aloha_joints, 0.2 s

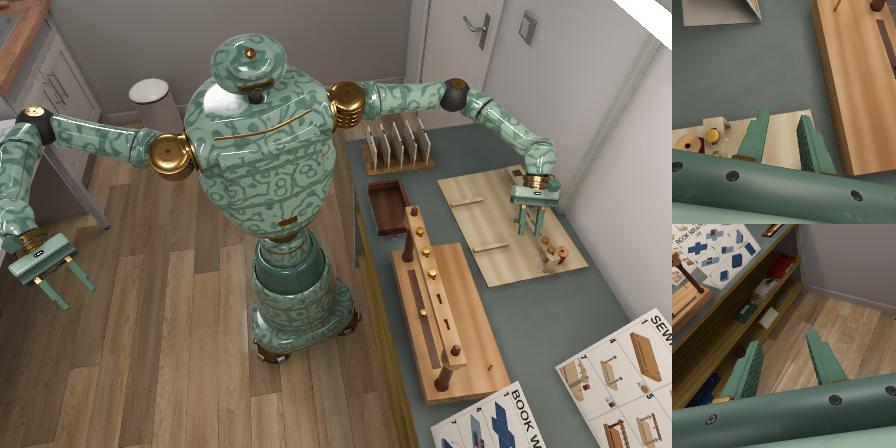R joints 64 126 -58 115 -42 49 -64, 363 -495 393, 77 36 -53, 42 -91 0, 46. L joints 76 82 -81 66 -68 64 -82, 508 579 182, 58 -36 -73, -53 -85 -1, 30. Torso joints 376. Base. Camera 995 -154 1173, -58 21 -79, 39 92 -4
[1.325, 1.423, -1.413, 1.144, -1.179, 1.121, -1.427, 0.27, 1.111, 2.204, -1.007, 2.001, -0.740, 0.859, -1.122, 0.42, 0.376, 0.000, 0.000, 0.000]

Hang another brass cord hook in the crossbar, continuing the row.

[1.229, 1.418, -1.400, 1.014, -1.014, 1.028, -1.481, 0.27, 1.110, 2.204, -1.006, 2.001, -0.741, 0.858, -1.121, 0.42, 0.376, 0.000, 0.000, 0.000]
